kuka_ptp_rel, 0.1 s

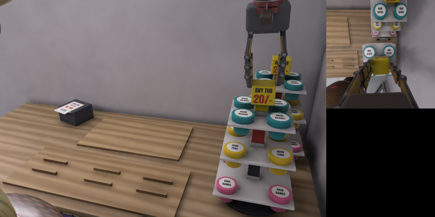R joints 37 22 14 69 1 68 -46, 587 -408 375, 8 -5 -100, 15 -99 6, 55. Torso joints 262. Base. Camera -122 -487 618, 80 42 -43, 45 -89 -4

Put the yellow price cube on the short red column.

PTP_REL {A1 -0.07, A2 -0.24, A3 0.08, A4 0.26, A5 -0.01, A6 -0.10, A7 0.07}
GRIP(45.4)
